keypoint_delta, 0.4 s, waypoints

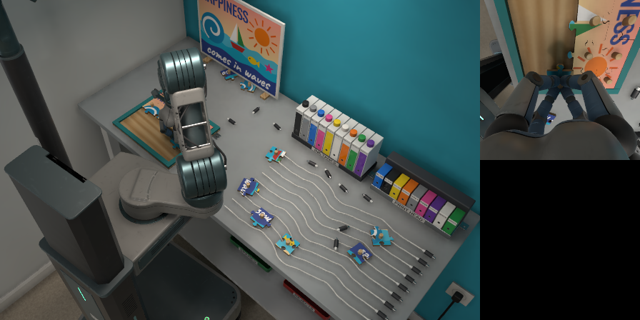R -192 1221 1094, 0 100 0, 100 0 4, 6, tips 0 -12 157, 13 0 157, 0 13 157, -13 0 157. Base. Camera 1270, 0 77 63, 100 -1 0

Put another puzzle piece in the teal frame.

R500506499506500500493500500t500510495i487500493m500485492r514500492 B500500500
